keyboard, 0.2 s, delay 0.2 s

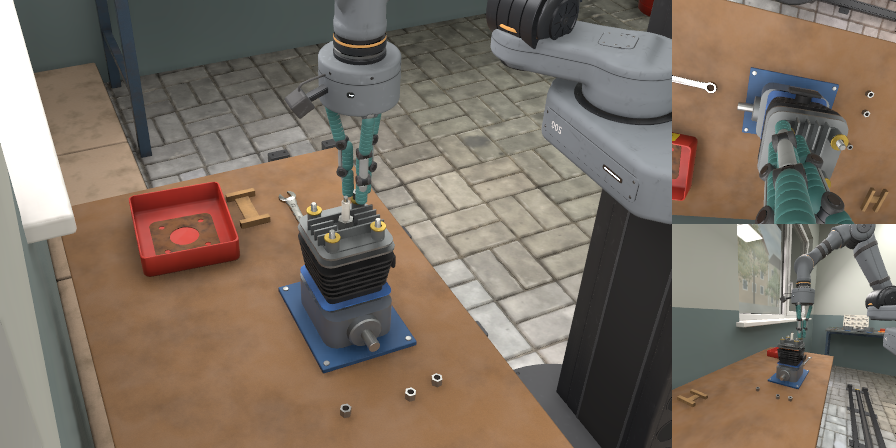R 28 656 938, 0 100 0, 97 0 -23, 12. Base. Camera 852, 0 61 80, 100 0 0

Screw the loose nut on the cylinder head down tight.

> e1 x12
